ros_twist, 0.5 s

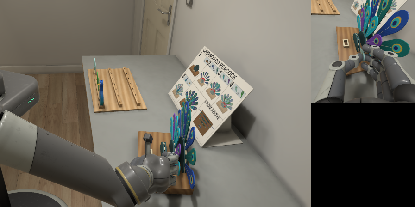R 628 27 110, 18 84 -51, 97 -8 22, 0, tips 0 -11 175, 30 6 176, 0 10 179, -30 4 176. Base. Camera 672 -567 694, -12 84 -53, 97 21 11

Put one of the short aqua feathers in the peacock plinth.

twist: {linear: {x: -0.006, y: 0.019, z: -0.010}, angular: {x: 0.00, y: 0.00, z: 0.00}}
gripper: {position: 0.000}
thumb: {thumb_x: 0.000, thumb_y: 0.000, thumb_z: 0.000}
index: {index_x: 0.000, index_y: 0.000, index_z: 0.000}
middle: {middle_x: 0.000, middle_y: 0.000, middle_z: 0.000}
ring: {ring_x: 0.000, ring_y: 0.000, ring_z: 0.000}
cmd_vel: {linear: {x: 0.000, y: 0.000}, angular: {z: 0.000}}
